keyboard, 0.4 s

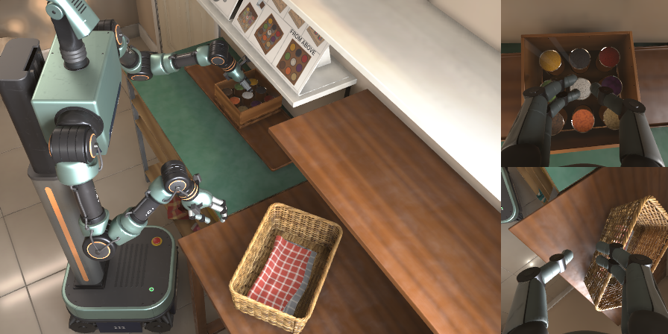R -75 1311 925, 42 90 8, 90 -43 2, 33, tips 0 -26 145, 12 25 147, -12 25 146. L 28 1372 1603, 47 85 22, 44 -1 -90, 15, tips 0 17 145, 12 -18 147, -12 -13 145. Base. Camera 1484, 2 76 65, 100 -3 0

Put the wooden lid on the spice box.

L> f8 x15
